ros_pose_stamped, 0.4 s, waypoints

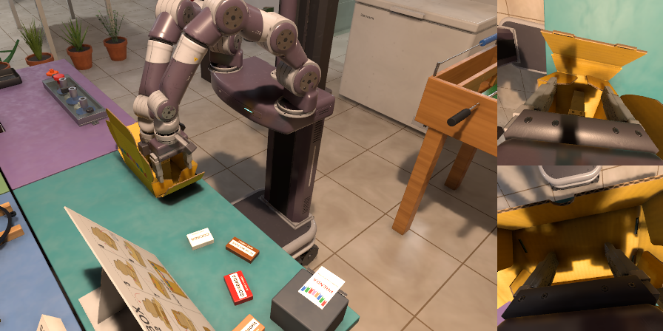R 456 4 15, -1 0 -100, -3 100 0, 89. L 452 107 73, -6 -6 -100, 100 2 -6, 84. Base. Camera 822 918 765, -50 -62 -61, -79 61 2
right_pose: {position: {x: 0.4564, y: 0.0035, z: 0.0147}, orientation: {x: 0.013, y: -1.000, z: 0.001, w: 0.006}}
right_gripper: {position: 0.0893}
left_pose: {position: {x: 0.4520, y: 0.1072, z: 0.0732}, orientation: {x: 0.700, y: 0.713, z: -0.040, w: 0.000}}
left_gripper: {position: 0.0844}
base: {forward: 0.0000, left: 0.0000, turn_left: 0.000}

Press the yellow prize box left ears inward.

right_pose: {position: {x: 0.4551, y: 0.0019, z: 0.0008}, orientation: {x: 0.012, y: -1.000, z: 0.005, w: 0.013}}
right_gripper: {position: 0.0896}
left_pose: {position: {x: 0.4576, y: 0.1079, z: 0.0672}, orientation: {x: 0.701, y: 0.713, z: -0.021, w: 0.016}}
left_gripper: {position: 0.0620}
base: {forward: 0.0002, left: -0.0002, turn_left: 0.000}
